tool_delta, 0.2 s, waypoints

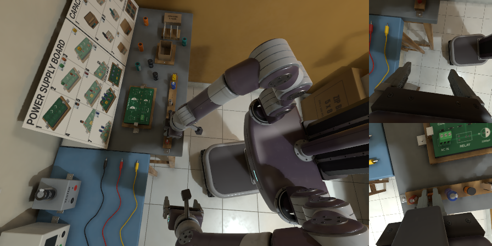R -26 741 222, -33 95 2, 7 0 100, 14. L 30 681 -59, -8 93 35, 99 13 -11, 94. Base. Camera 772, 6 94 33, 100 -6 0

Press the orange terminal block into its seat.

R524516462500500500486 L501500500 B501500500
